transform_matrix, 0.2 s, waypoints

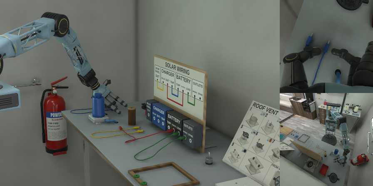R 941 350 18, 57 -11 -81, -2 -99 12, 28, tips 0 -26 157, 30 125 157, 0 25 160, -30 125 157. Camera -490 -1793 780, 59 77 -25, 79 -61 0
matrix: 0.821 -0.019 0.571 0.941 0.050 -0.993 -0.106 0.350 0.569 0.116 -0.814 0.018; gripper: 0.028; thumb: 0.000 -0.026 0.157; index: 0.030 0.125 0.157; middle: 0.000 0.025 0.160; ring: -0.030 0.125 0.157

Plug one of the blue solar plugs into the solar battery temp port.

matrix: 0.816 -0.012 0.578 0.946 0.058 -0.993 -0.102 0.348 0.575 0.117 -0.810 0.009; gripper: 0.027; index: 0.030 0.124 0.157
